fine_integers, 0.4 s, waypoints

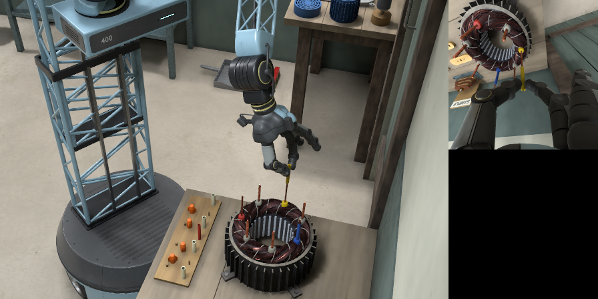R 750 121 1091, 38 17 -91, -27 96 7, 3, tips 0 -15 175, 30 106 172, 0 12 177, -30 95 176. Base. Camera 1484 -677 2140, -57 46 -68, 62 78 1
75030,12067,109110,-3470,27065,1700,347,0,-1459,17524,3034,10564,17183,0,1219,17750,-3034,9510,17594,0,0,0

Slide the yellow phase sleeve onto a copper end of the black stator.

75000,12031,108426,-3480,27063,1699,0,0,-775,17271,3034,10916,16973,0,172,17275,-3034,9475,17610,27,0,8
